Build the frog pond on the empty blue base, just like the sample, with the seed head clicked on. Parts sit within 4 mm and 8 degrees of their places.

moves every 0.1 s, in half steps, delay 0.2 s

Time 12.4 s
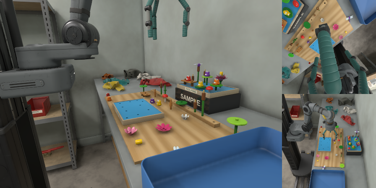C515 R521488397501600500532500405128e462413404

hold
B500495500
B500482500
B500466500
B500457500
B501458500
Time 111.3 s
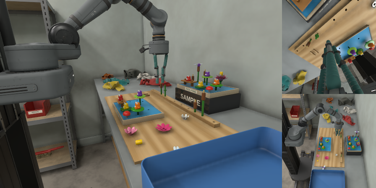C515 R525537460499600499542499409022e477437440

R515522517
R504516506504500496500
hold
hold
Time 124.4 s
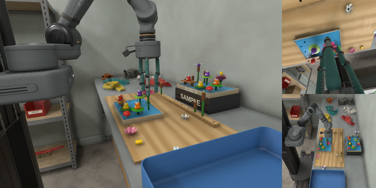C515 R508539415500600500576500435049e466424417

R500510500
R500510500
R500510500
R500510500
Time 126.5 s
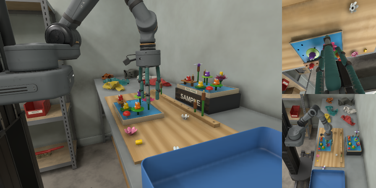C515 R508547415500600500576500435059e471428417

hold
R498486498
R496472492502500500496
R485470467
R474476441500502502500
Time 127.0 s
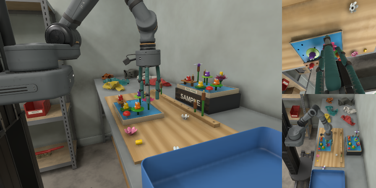C515 R508546415500600500576500435059e470427417

R467480423500504502500
R464486410500504500500
R460498404500504500500
R460512406
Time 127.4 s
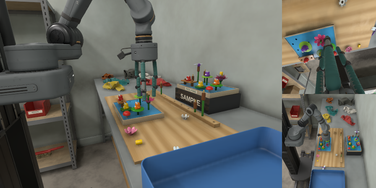C515 R503541404500600501575500434055e465422411

R464534412498502502500
R467552421498502502500e518524443
R473556435498502502500e522534445
R478548449
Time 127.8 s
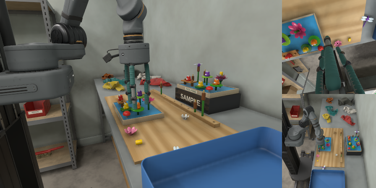C515 R495543383501600501574500433055e464421399

R487540469496502500500
R496532488
R500518498496500500500
hold
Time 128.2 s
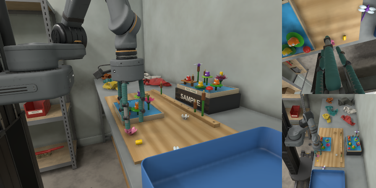C515 R490554372500600501573500432055e468428388

hold
hold
R500508496
R500516494
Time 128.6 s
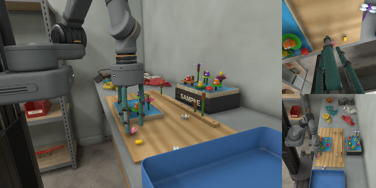C515 R490556372500600499573499432055e469429388

R500518494
R500516498
R498510500
hold
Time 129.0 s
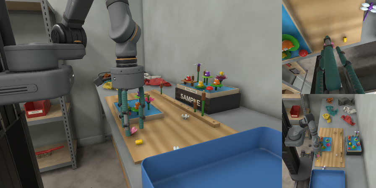C515 R490559371500600499573499432055e471431386

hold
R500500500500500500480
hold
hold
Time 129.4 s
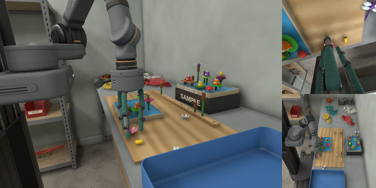C515 R489560371500600499573499432055e471432386

hold
hold
hold
hold
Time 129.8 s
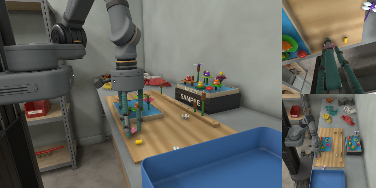C515 R489560371500600499573499432041e471432386

R500500500500500500493
R500500500500500500504
hold
hold
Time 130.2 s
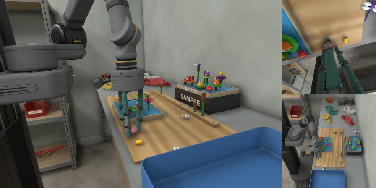C515 R489560371500600499573499432040e471432386

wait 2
R502486504502500500500
R504470510502502500500
R511458526502508500500
R518454547500516500500
R527448563500522502500
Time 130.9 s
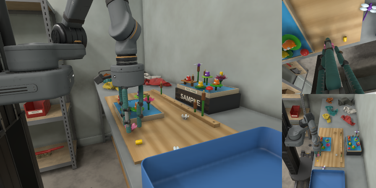C515 R490556372500600500572500431040e470430387

R531444573500524502500
R535446581502526500500
R534452587502528498500
R536462590502528500500
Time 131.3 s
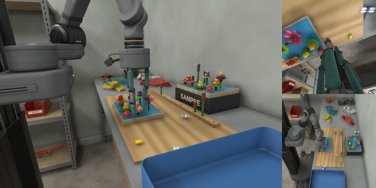C515 R496544387499600499560500420040e466423400

R536470590500530500500
R535480581500528500500
R529488567502522498500
R518506543502514498500
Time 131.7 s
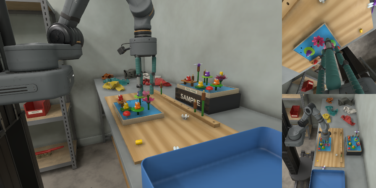C515 R504536406499600499540499409040e463421412

R507518520
R504516506
R500506500502500500500
hold
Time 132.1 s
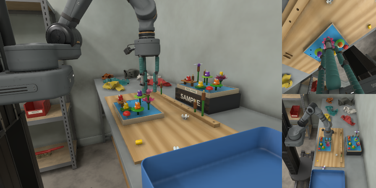C515 R507538414500600499532500405040e465423417

hold
hold
R502502500
R502504498
R502506498500502500500
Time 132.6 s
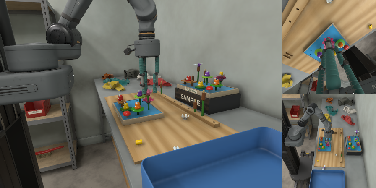C515 R507538414500600500532500405040e465423416

R500508500
R500510500
R500510500
R500510500
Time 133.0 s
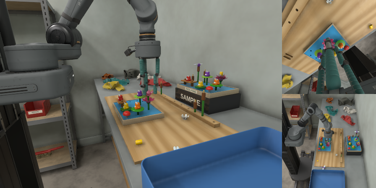C515 R507539414500600500531500405040e466423416

R498508500
R498508500
R500510500
R500510500
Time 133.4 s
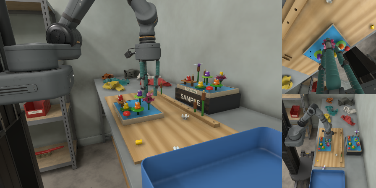C515 R507541414499600500531500405040e467424416

R500510500
R500510500
R500508500
R500504500
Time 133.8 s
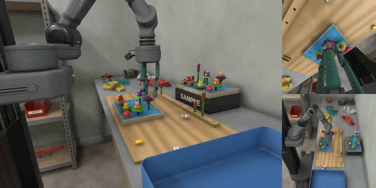C515 R507543414499600500531500405040e469425416

hold
hold
R500500500500500500510
R500500500500500500508
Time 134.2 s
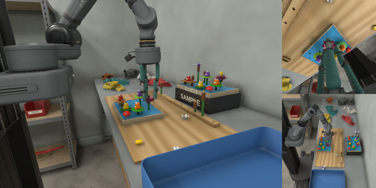C515 R507545414500600500531500405040e469426416

hold
hold
hold
hold
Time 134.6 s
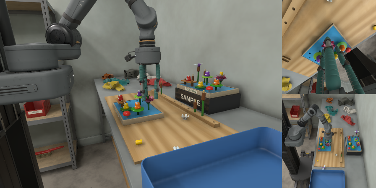C515 R507545414500600500531500405048e469426416

R502488500
R506474498500498500491
R527470487500486500500
R547474476500474500500
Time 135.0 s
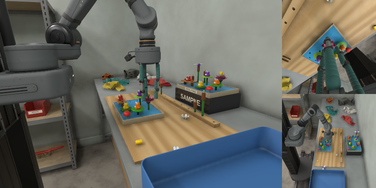C515 R507544414499600500531500405048e469426416

R570480465500464500500
R582488459500458500500e551524476
R586506457502456500500e561532470
R582526459500458500500
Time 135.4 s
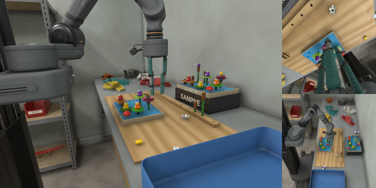C515 R517538409500600500548500412039e473425413

R572550465500464498500
R559564470500470498500
R545562478500476496500
R535556483500480496500
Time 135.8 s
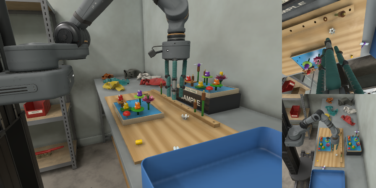C515 R534543400499600500572501431039e488434407

R520544491
R508530496500498494500
R500514502
R498504502
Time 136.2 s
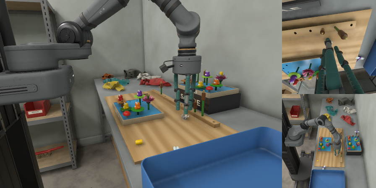C515 R542555396499600499581500442039e498443403

hold
hold
R500508500
R500514500
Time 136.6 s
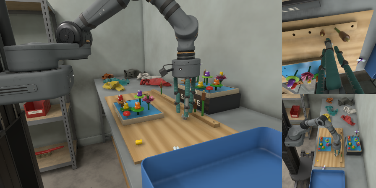C515 R542557397502600500581498442039e497443404

R500516500
R500514498
hold
R500502500
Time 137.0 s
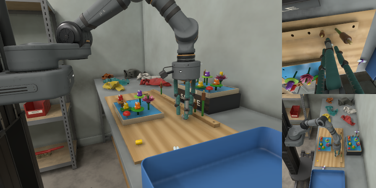C515 R542559396502600500581498442039e498445403

hold
R500500500502498500482
R500500500
R500500500500500500500
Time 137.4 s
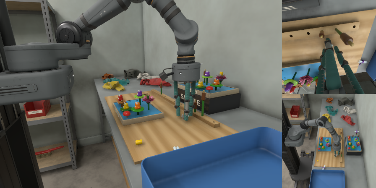C515 R542560396502600500581498442039e499445403

hold
hold
R500500500500500500491
hold
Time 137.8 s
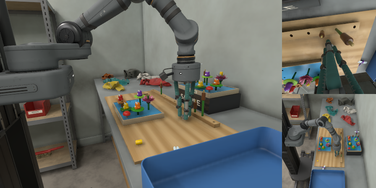C515 R542560396502600500582499442026e499445403

hold
hold
R500500500500500500504
hold
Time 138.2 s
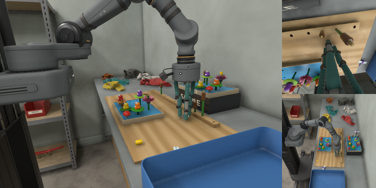C515 R542560396502600500582499442025e499445403

hold
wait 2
R498484502500500502500
R490466504500502504500
R471452515
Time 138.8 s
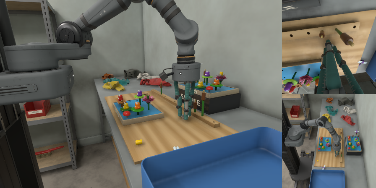C515 R542560396502600500582499442025e499445403

R451444526500504502500
R433436533500506502500
R422434539500506502500
R416442543500506502500
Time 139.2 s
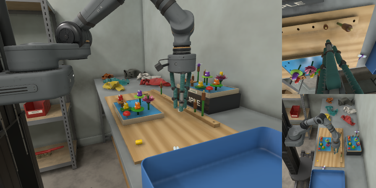C515 R536550399501600500581500441026e492437406

R412452546500506504500
R414464545500506504500
R426478537498506502500
R451500524
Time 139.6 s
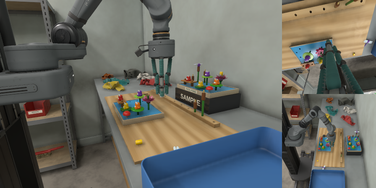C515 R518538409501600501578500437026e474425412

R475518513500502504500
R494518504
hold
hold
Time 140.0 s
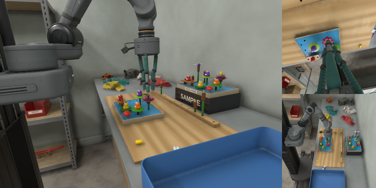C515 R507537414500600500576500435026e465422416

hold
hold
R500502502500502500500
R498504504500504500500
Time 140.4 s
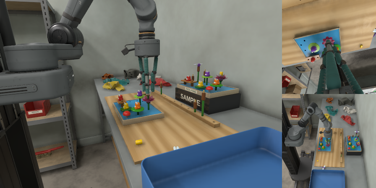C515 R507538414499600500576500435026e466422416

R498506502
R500508500
R500510500
R500510500
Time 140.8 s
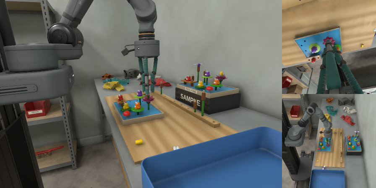C515 R507538415499600500574500433026e466422416

R500510500
R500510500
R500510500
R500508500
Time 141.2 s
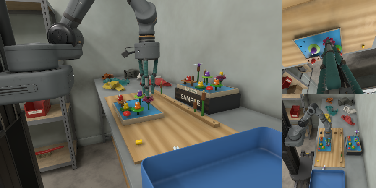C515 R507541415499600500574501433026e468423416

hold
R500502500
hold
hold
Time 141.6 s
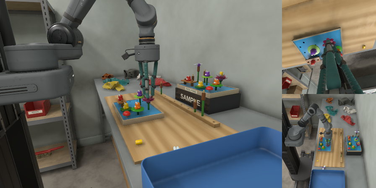C515 R507542415499600500574500433026e468424416

R500500500500500500510
R500500500500500500508
hold
hold
hold
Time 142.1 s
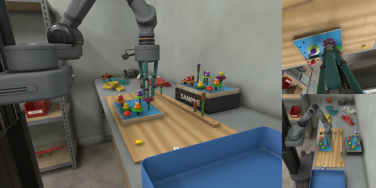C515 R507542415499600500574500433030e469424416

hold
R500486496
R498476488500496498496
R491482464500484498500
R485496437500470500500e491496470
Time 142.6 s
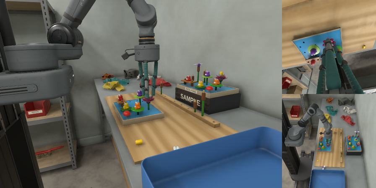C515 R507541414499600500574500433034e468424416

R479508415500460502500
R478514405500454500500
R478518401500452500500
R478520403500452500500
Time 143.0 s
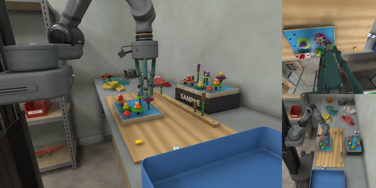C515 R504540402500600500586500449030e466422410

R476524403500452500500
R476530403498454500500
R478534405498454502500
R480534409498456502500
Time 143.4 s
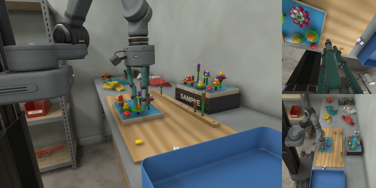C515 R499544381501600501599499483030e468422396

R481534421498460500500
R485532437500468500500
R491530464498482500500e509522466
R497526484e505522486
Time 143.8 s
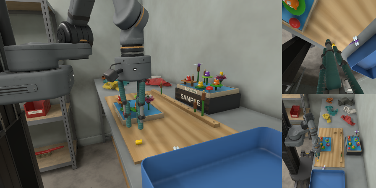C515 R494552361500600501599500516030e473427380

R498516498
R500504500
R500500500500500500500
hold
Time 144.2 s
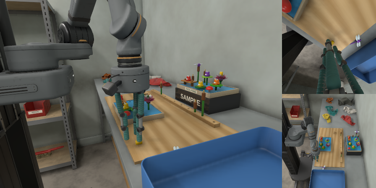C515 R493557356500600500597500524030e474431375

hold
R500508498
R500516494500498500500
R502520494
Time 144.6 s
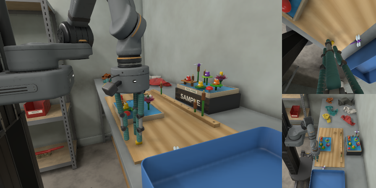C515 R493557356500600500597500524030e474431375

R502518496
R500510500
hold
R498500500
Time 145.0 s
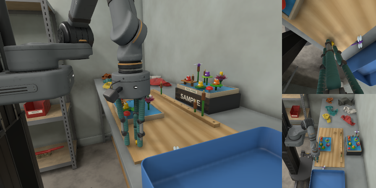C515 R493561355500600500597500525030e476434373

hold
hold
hold
R500502500
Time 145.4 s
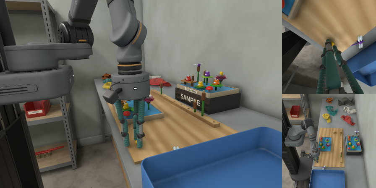C515 R493561355500600500597500524030e476434373

R500506500
R502508500
hold
R500500500
hold
